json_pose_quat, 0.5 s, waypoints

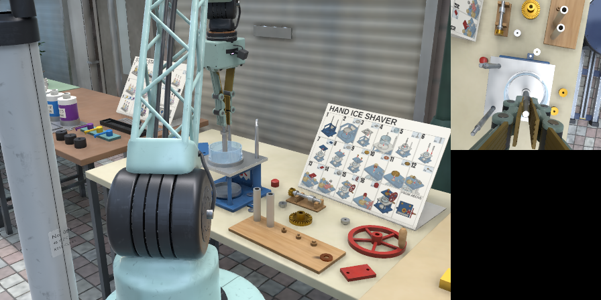R 482 -613 269, 0 0 -100, 0 100 0, 11. Base. Camera -507 412 686, 65 -68 -35, -73 -69 -3
{"arm": {"position": [0.482, -0.613, 0.269], "rotation": [0.001, 0.000, 1.000, -0.002], "gripper": 0.011}, "base": [0.000, 0.000, 0.000]}

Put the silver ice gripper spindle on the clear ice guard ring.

{"arm": {"position": [0.482, -0.613, 0.268], "rotation": [0.001, 0.002, 1.000, -0.001], "gripper": 0.034}}
